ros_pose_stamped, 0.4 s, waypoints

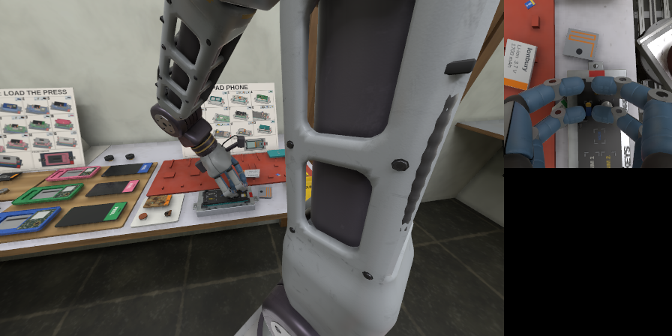R 623 -90 46, -26 -42 -87, -85 52 0, 6, tips 18 -11 131, 18 11 131, -18 11 131, -18 -11 131. Base. Head -41 34. Camera 314 132 367, 63 -54 -56, -66 -76 0
pose: {position: {x: 0.6227, y: -0.0903, z: 0.0464}, orientation: {x: 0.472, y: -0.844, z: 0.123, w: 0.224}}
gripper: {position: 0.0064}
thumb: {thumb_x: 0.0184, thumb_y: -0.0109, thumb_z: 0.1306}
index: {index_x: 0.0184, index_y: 0.0115, index_z: 0.1309}
middle: {middle_x: -0.0184, middle_y: 0.0114, middle_z: 0.1309}
ring: {ring_x: -0.0184, ring_y: -0.0110, ring_z: 0.1306}
base: {forward: 0.0000, left: 0.0000, turn_left: 0.000}
head: {pan: -0.714, tilt: 0.592}

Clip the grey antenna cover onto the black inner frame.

pose: {position: {x: 0.5979, y: -0.1394, z: 0.0424}, orientation: {x: 0.422, y: -0.901, z: 0.038, w: 0.089}}
gripper: {position: 0.0121}
thumb: {thumb_x: 0.0184, thumb_y: -0.0149, thumb_z: 0.1306}
index: {index_x: 0.0184, index_y: 0.0155, index_z: 0.1309}
middle: {middle_x: -0.0184, middle_y: 0.0154, middle_z: 0.1309}
ring: {ring_x: -0.0184, ring_y: -0.0150, ring_z: 0.1306}
base: {forward: 0.0000, left: -0.0001, turn_left: 0.000}
